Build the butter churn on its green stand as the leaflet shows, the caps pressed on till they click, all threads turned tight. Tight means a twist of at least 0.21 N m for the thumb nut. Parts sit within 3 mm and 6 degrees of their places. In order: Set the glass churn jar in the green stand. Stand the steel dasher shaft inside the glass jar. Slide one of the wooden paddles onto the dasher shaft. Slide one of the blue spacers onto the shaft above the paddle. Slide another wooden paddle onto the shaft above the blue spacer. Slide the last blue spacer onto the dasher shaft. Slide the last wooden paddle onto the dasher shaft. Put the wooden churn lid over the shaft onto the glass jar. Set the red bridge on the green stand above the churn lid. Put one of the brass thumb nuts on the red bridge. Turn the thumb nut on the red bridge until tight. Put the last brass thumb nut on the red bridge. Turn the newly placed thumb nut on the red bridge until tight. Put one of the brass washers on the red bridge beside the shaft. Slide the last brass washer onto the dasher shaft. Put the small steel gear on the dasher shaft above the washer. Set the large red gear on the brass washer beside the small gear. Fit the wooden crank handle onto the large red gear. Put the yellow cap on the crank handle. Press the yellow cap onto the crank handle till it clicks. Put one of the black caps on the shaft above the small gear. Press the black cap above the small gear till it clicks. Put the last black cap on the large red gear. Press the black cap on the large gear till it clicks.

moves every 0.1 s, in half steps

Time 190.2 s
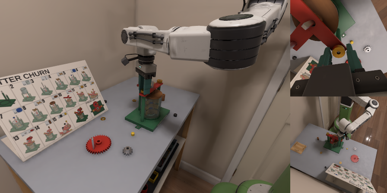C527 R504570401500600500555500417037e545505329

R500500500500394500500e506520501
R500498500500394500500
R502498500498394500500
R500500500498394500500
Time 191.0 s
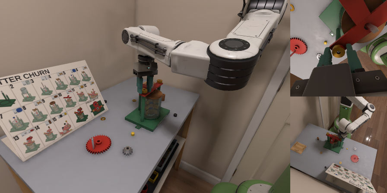C527 R504570401500600500583500555037e548516331

R500498500500394500500
R502498500500394500500e503512505
R500500500498394500500e498496500
R500500500500394500500e500500500
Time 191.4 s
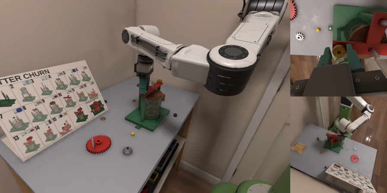C527 R504569401500600500520500598037e549520332

R500500500500394500500e498496500
R500500500500394500500e500502502
R500500500500394500500e498494500
R502500500500394500500e500502502
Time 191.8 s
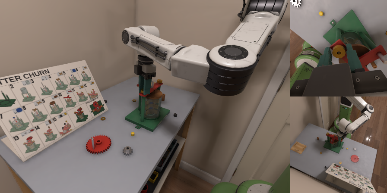C527 R504570401500600500445500584037e549520332

R500498500500394500500e500498498
R500500500500392500500e500500500
R500498500500392500500e500502502
R502500500500394500500e500498500
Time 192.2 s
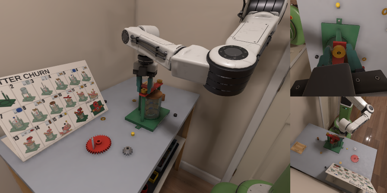C527 R504570401500600500402500520037e549520332

R502500500500402500500
R500500500500438500500e502506502
R500500500500476500500
hold
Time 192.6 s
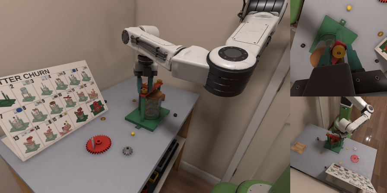C527 R504570401500600500402500482037e549521332

R500498500500500500463
hold
hold
hold
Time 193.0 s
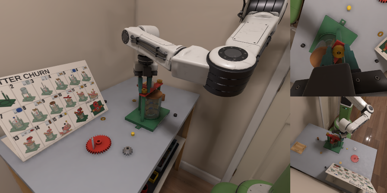C527 R504570401500600500402500482027e549521332

hold
hold
hold
hold
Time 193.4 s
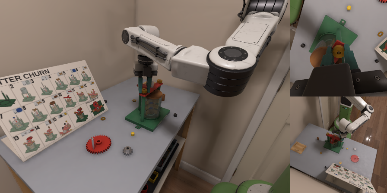C527 R504570401500600500402500482027e549521332

R500500500500544500500
R500500500500588500500
R500500500500606500500e492466490
R502500500500606500500
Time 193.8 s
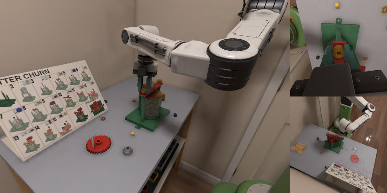C527 R504570401500600500409500541027e548517331

R502500500500606500500e491466492
R502500500500606500500
R502500500500608500500
R502500500500608500500e495472493
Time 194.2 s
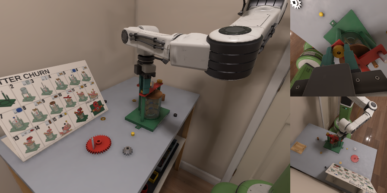C527 R504570401500600500465500594027e546510330

R502500500500606500500
R502500500500606500500
R502500500500608498500e494476497
R502500498500608498500
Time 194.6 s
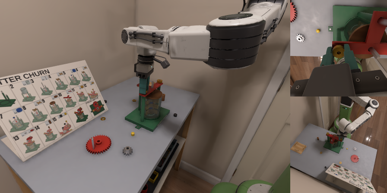C527 R504570401500600500542500591027e545505329

R502500498500606498500e494474499
R502500498500606500500
R502500498500606498500
R502500498500608498500e494478501
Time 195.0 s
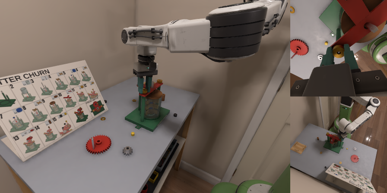C527 R504570401500600500594500535027e544500329

R502500498500608498500
R500500498500606500500e504512499
R500500498500606500500
R500500498500606498500
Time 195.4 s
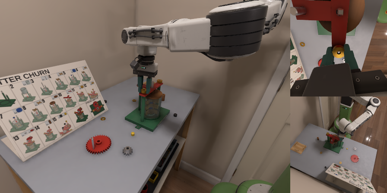C527 R504570401500600500594500467027e544500329

R500500498500606498500
R500500498500606500500e502508500
R500500498500608500500
R500500498500608500500
